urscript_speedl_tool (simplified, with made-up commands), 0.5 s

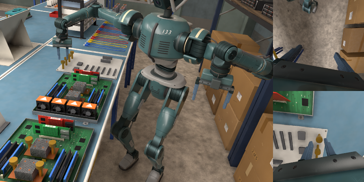R -388 601 1353, 1 100 0, -97 1 -24, 36. L 345 461 773, 0 100 0, 94 0 -34, 110. Base. Camera 679, 6 50 86, 99 -12 0

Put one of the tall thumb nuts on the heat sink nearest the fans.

right: speedl(in_tool([0.003, 0.005, 0.030, -0.02, -0.01, 0.00]), a=5)
right: rq_move(170)
left: speedl(in_tool([0.000, 0.000, 0.000, 0.00, 0.00, 0.00]), a=5)
left: rq_move(0)
set_base([0.000, 0.000, 0.000])
